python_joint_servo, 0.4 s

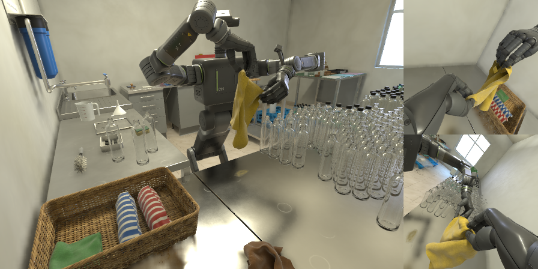R joints 104 44 -70 69 129 -91 -51, 490 -200 512, 5 20 -98, 2 98 20, 0, tips 18 48 121, 22 60 126, 4 51 123, -12 50 122, -27 53 109. L joints 99 34 -92 106 79 -28 92, 460 -88 421, -22 -83 -52, -97 24 3, 0, tips 14 -47 121, 18 -55 125, 4 -55 124, -12 -51 122, -27 -53 109. Torso joints 362. Base. Camera 1111 -640 604, -84 38 -38, 43 90 -4
right.servo_j([1.811, 0.772, -1.215, 1.212, 2.254, -1.590, -0.888])
right.gripper.move(0.000)
right.move_thumb(0.018, 0.048, 0.121)
right.move_index(0.022, 0.060, 0.126)
right.move_middle(0.004, 0.051, 0.123)
right.move_ring(-0.012, 0.050, 0.122)
right.move_little(-0.027, 0.053, 0.109)
left.servo_j([1.729, 0.589, -1.599, 1.858, 1.385, -0.495, 1.607])
left.gripper.move(0.000)
left.move_thumb(0.014, -0.047, 0.121)
left.move_index(0.018, -0.055, 0.125)
left.move_middle(0.004, -0.055, 0.124)
left.move_ring(-0.012, -0.051, 0.122)
left.move_little(-0.027, -0.053, 0.109)
torso.move(0.362)
base.move(0.000, 0.000, 0.000)

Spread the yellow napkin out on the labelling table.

right.servo_j([1.814, 0.822, -1.276, 1.299, 2.208, -1.509, -0.721])
right.move_thumb(0.019, 0.066, 0.111)
right.move_index(0.019, 0.040, 0.118)
right.move_middle(0.004, 0.048, 0.121)
left.servo_j([1.931, 0.543, -1.575, 1.754, 1.635, -0.820, 1.431])
left.move_thumb(0.019, -0.067, 0.110)
left.move_index(0.020, -0.040, 0.119)
left.move_middle(0.004, -0.050, 0.122)
left.move_ring(-0.012, -0.052, 0.122)
left.move_little(-0.028, -0.054, 0.109)
